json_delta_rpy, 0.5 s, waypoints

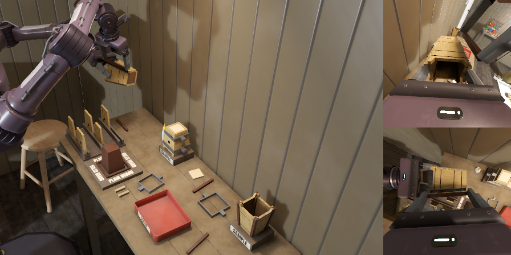R 532 10 361, 19 22 -96, 41 -90 -13, 101. L 547 49 286, 21 -89 -40, -91 -33 26, 80. Base. Camera -15 -1230 1037, 48 65 -59, 82 -57 4

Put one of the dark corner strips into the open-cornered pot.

{"right": {"position": {"x": 4.6, "y": 4.8, "z": -13.7}, "rotation": {"roll": -1.2, "pitch": 0.1, "yaw": 0.0}, "grip": 0.82}, "left": {"position": {"x": 0.1, "y": 0.4, "z": 0.2}, "rotation": {"roll": -0.1, "pitch": 0.0, "yaw": 0.0}, "grip": 0.61}, "base": {"forward": 0.0, "left": 0.1, "turn_left": 0.0}}
